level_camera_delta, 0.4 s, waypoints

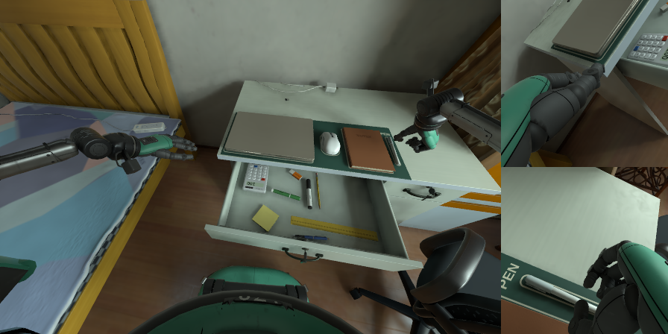R 561 460 437, -14 94 30, 95 21 -22, 7, tips 18 31 107, 18 62 108, 7 44 69, -10 41 61, -22 40 55. L -257 442 339, 6 100 8, -62 10 -78, 27, tips 69 -87 87, 32 -125 114, 6 -134 119, -20 -126 113, -44 -106 98. Base. Head 4 46. Camera 1262, -1 81 59, 100 1 0

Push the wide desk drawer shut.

R498500496500498500501t500500500i500500500m500499504r500500503l501499504 L501500500500500500501t500499501i500496496m500500500r500500500l500500500
